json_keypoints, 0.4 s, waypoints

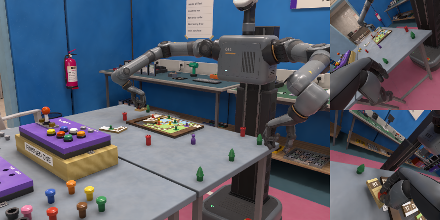R 330 -545 69, -5 2 -100, -74 67 5, 0, tips 16 38 123, 24 56 125, 6 54 124, -13 41 62. L 592 397 120, 0 -1 -100, 17 99 -1, 34, tips 17 -21 123, 26 -72 125, 6 -72 125, -13 -40 66. Base. Camera 1618 742 511, -74 -62 -25, -64 77 0
{"right": {"points": [336.0, -547.6, 189.2, 337.9, -552.1, 68.9, 323.1, -538.4, 69.9], "thumb": [16.2, 38.4, 122.8], "index": [24.3, 55.9, 125.0], "middle": [5.6, 54.2, 123.5], "ring": [-13.2, 40.5, 62.2]}, "left": {"points": [591.7, 397.7, 240.2, 596.7, 423.4, 119.9, 587.7, 369.7, 120.4], "thumb": [16.7, -21.0, 123.4], "index": [25.8, -71.9, 124.9], "middle": [5.6, -72.1, 124.6], "ring": [-13.1, -40.0, 66.3]}, "base": [0.0, 0.0, 0.000]}

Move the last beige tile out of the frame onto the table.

{"right": {"points": [328.9, -473.4, 194.0, 327.6, -479.5, 73.7, 316.9, -462.6, 74.6], "thumb": [20.2, 61.3, 112.9], "index": [23.3, 39.8, 118.0], "middle": [5.6, 44.7, 119.0], "ring": [-13.3, 41.0, 57.8]}, "left": {"points": [591.4, 398.0, 239.6, 596.7, 424.0, 119.4, 587.6, 370.0, 119.8], "thumb": [16.3, -20.7, 123.4], "index": [25.9, -71.8, 124.9], "ring": [-13.3, -40.2, 65.6]}}
